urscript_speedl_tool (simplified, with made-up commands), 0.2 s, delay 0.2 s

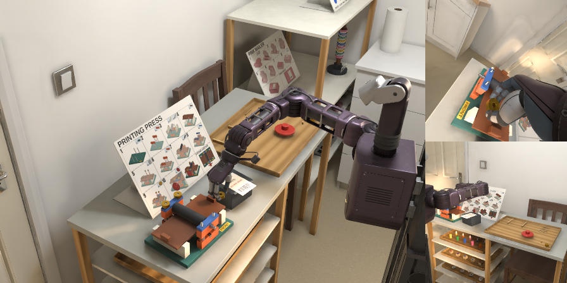R 30 1015 1228, 0 100 -1, -73 0 -68, 20, tips 12 22 104, 20 54 105, 5 55 105, -9 36 47, -18 35 42. Base. Camera 1153, 0 55 84, 100 0 0

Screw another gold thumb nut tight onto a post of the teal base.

speedl(in_tool([0.057, 0.194, -0.008, -0.01, 0.03, -0.20]), a=5)
rq_move(239)
set_thumb([0.000, 0.000, 0.000])
set_index([0.000, 0.000, 0.000])
set_middle([0.000, 0.000, 0.000])
set_ring([0.000, 0.000, 0.000])
set_little([0.000, 0.000, 0.000])
set_base([0.000, 0.000, 0.00])
